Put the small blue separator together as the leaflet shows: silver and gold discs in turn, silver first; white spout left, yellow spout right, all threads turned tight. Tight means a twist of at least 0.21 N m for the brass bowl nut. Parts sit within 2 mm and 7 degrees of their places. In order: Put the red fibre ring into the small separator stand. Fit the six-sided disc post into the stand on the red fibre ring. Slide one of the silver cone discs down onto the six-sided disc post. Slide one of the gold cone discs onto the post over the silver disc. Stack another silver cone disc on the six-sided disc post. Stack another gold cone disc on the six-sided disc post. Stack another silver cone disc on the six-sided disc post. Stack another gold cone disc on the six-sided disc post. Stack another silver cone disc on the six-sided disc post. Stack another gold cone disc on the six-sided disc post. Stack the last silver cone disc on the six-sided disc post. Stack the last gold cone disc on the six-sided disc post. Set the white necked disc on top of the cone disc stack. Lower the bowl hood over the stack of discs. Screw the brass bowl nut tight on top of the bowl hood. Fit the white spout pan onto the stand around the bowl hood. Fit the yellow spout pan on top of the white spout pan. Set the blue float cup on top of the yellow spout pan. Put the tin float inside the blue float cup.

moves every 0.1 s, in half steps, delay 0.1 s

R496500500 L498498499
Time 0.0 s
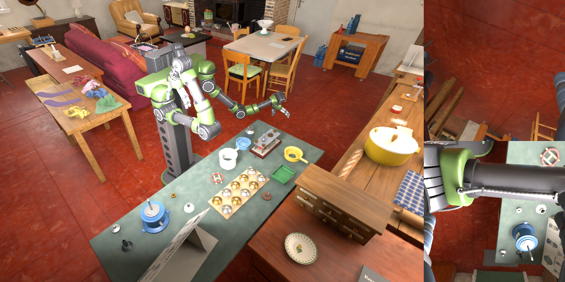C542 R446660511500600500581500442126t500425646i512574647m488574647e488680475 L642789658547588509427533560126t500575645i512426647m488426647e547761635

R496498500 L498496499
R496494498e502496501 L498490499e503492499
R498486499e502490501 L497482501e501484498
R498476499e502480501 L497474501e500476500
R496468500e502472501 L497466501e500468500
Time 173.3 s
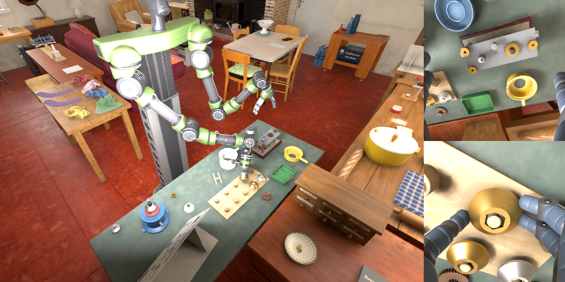C542 R540773470500600500524500597052t500466646i512534647m488534647e461692488 L579705556500600500591500541126t500575645i512426647m488426647e503710560

R476416488
R453402477
R429400464
R413406457
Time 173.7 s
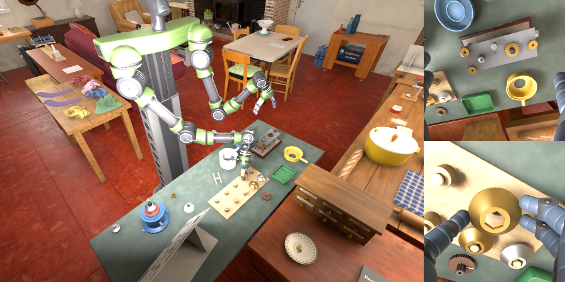C542 R537762468500600500524500597052t500466646i512534647m488534647e455696487 L579705556500600500591500541126t500575645i512426647m488426647e503710560

R402414449
R396422446500498500500
R393426443501496501500
R390430443500494503500
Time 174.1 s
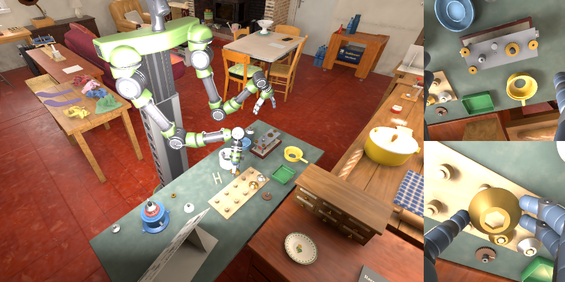C542 R524748462501600500524500597052t500466646i512534647m488534647e441705484 L579705556500600500591500541126t500575645i512426647m488426647e503710560

R389434442
R388438440499494501500
R388440440
R386442442500496500500
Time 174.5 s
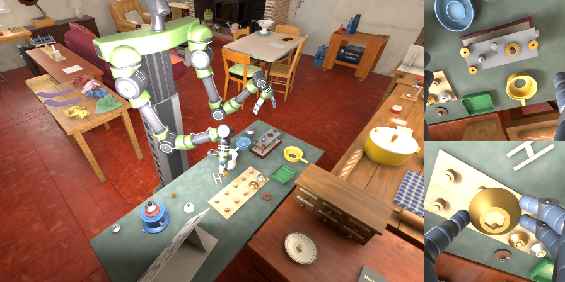C542 R504735451500600500520500598052t500466646i512534647m488534647e428709483 L579705556500600500591500541126t500575645i512426647m488426647e503710560

R385444441
R385448441
R383450439499502501500
R383452439499504501500
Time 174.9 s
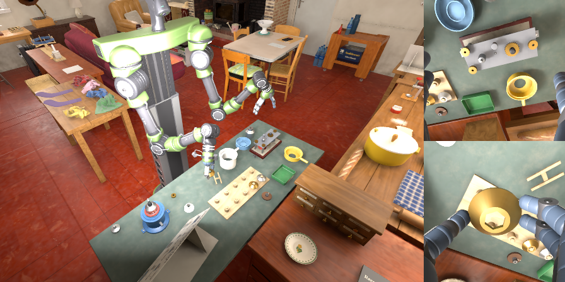C542 R485726441501600501519499598052t500466646i512534647m488534647e417712482 L579705556500600500591500541126t500575645i512426647m488426647e503710560

R382456438499508501500
R382458438499510501500
R382462438500510503500
R382464438499510501500
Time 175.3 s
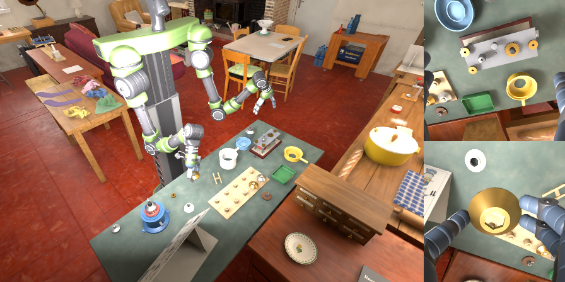C542 R468719432501600500521500598052t500466646i512534647m488534647e409713483 L579705556500600500591500541126t500575645i512426647m488426647e503710560

R380470436499510501500
R379474435499508501500
R378482436499508501500
R376490435499508501500
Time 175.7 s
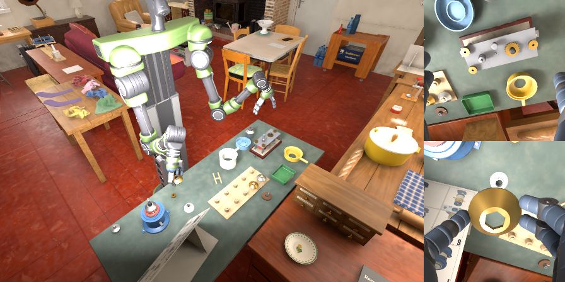C542 R446713420500600500527500596052t500466646i512534647m488534647e405713483 L579705556500600500591500541126t500575645i512426647m488426647e503710560

R378504436
R380518436500506500500
R393546443
R409574453499504501500
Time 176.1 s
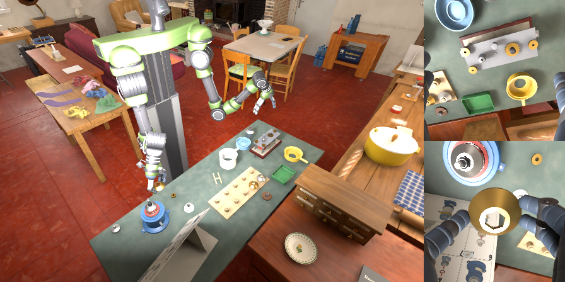C542 R426713409500600500531500595051t500466646i512534647m488534647e403714483 L579705556500600500591500541126t500575645i512426647m488426647e503710560

R440598470
R469606486499502501500
R490596496
R499578501
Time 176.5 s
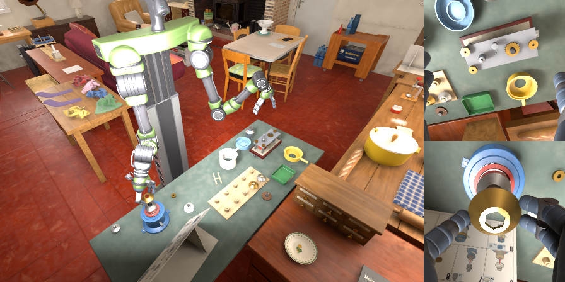C542 R414724402500600500533500595051t500466646i512534647m488534647e400714490 L579705556500600500591500541126t500575645i512426647m488426647e503710560

R500548500
hold
hold
R499500501
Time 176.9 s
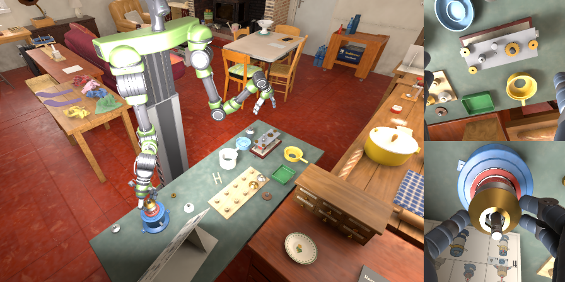C542 R414736402500600500533500594051t500466646i512534647m488534647e398713495 L579705556500600500591500541126t500575645i512426647m488426647e503710560

hold
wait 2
R500504503
R499508504500500503500
R499508504
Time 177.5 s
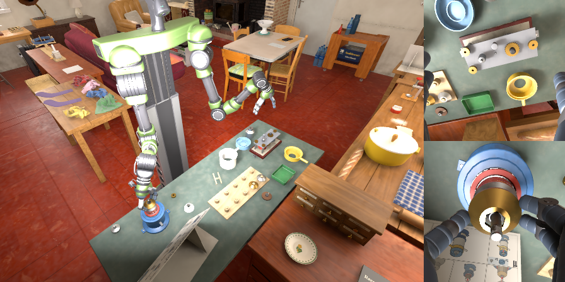C542 R414737402500600500533500594051t500466646i512534647m488534647e398713496 L579705556500600500591500541126t500575645i512426647m488426647e503710560

hold
hold
R497500500
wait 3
R499502499
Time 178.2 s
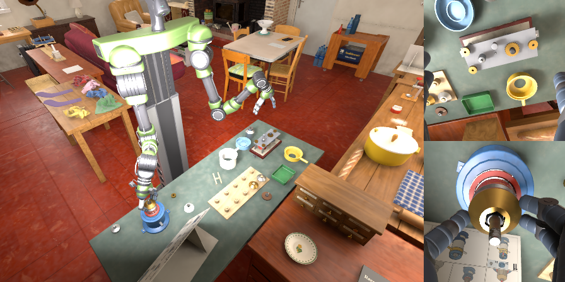C542 R414738402498600500533500594051t500466646i512534647m488534647e398713496 L579705556500600500591500541126t500575645i512426647m488426647e503710560

hold
R499504501500498500500
R499502501500494500500
R499502501500492500500
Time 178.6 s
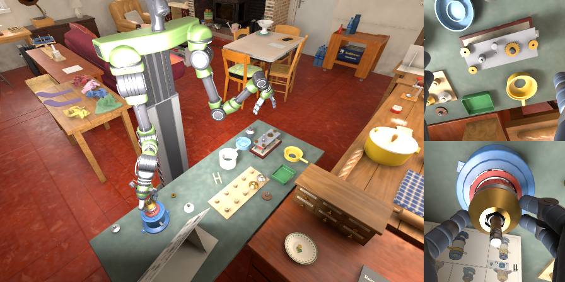C542 R414738402498600500533500594051t500466646i512534647m488534647e398713496 L579705556500600500591500541126t500575645i512426647m488426647e503710560

R497502500500502500500
R497502500500512500500
R499502501500510500500
R499502501499500499500
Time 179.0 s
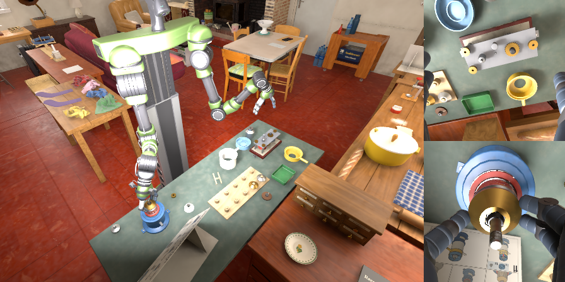C542 R414739402498600500534500594051t500466646i512534647m488534647e398713496 L579705556500600500591500541126t500575645i512426647m488426647e503710560

hold
hold
R497498500500498500500
hold
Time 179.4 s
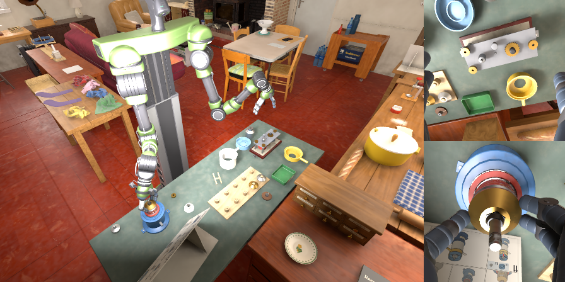C542 R414739402499600500533500594051t500466646i512534647m488534647e398713497 L579705556500600500591500541126t500575645i512426647m488426647e503710560

hold
R500500500
R500506500
R499516501
R499520501t500502500i500498500m500498500
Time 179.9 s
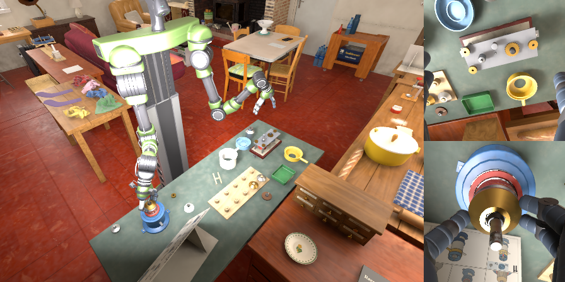C542 R414739402499600500532500595051t500466646i512534647m488534647e398713497 L579705556500600500591500541126t500575645i512426647m488426647e503710560

Rt500499500i500499500m500500501
Rt500498500i500502500m500502500
R499502501t500497500i500503500m500503500
Rt500497500i500504500m500504500
